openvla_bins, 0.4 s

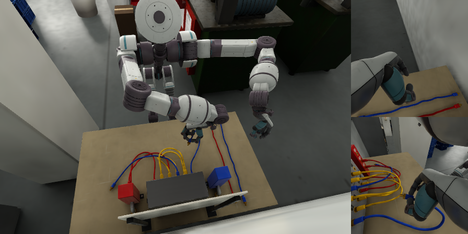R 87 146 1023, -18 87 47, -89 -34 30, 1, tips 24 42 133, 28 71 135, 9 56 79. L 476 124 979, -29 89 35, -88 -10 -46, 16, tips 24 -33 133, 26 -84 135, 9 -54 92. Base. Camera 1069, 3 -56 -83

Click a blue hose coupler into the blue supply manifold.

196 177 124 131 90 61 0 128 128 128 128 128 128 128 128 128 128 128 128 128 128 128 34 128 128 128 128 128 128 128 128 128 128 128 128
